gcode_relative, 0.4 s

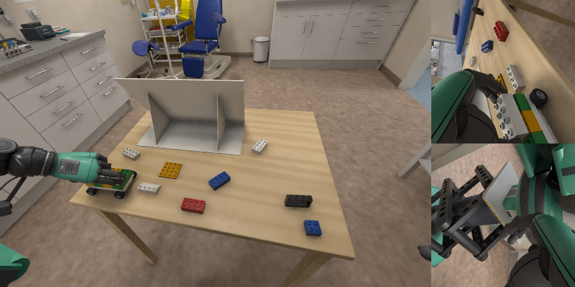R 270 -160 240, 5 47 -88, -99 11 0, 76, tips 15 1 124, 24 92 125, 6 92 125, -10 40 66, -21 39 60. L 368 465 74, 53 8 -85, -17 99 -1, 58, tips 15 -12 124, 24 -85 126, 6 -85 125, -10 -42 56, -22 -42 51. Base. Head 20 32. Camera 174 31 490, 68 29 -68, 34 -94 -7

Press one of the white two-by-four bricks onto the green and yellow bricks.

T1 G91 G1 X0.0 Y0.0 Z0.0 A0.0 B0.0 C0.0 S76.0
T2 G91 G1 X-0.1 Y-0.2 Z-4.0 A0.3 B-0.1 C-0.2 S42.8
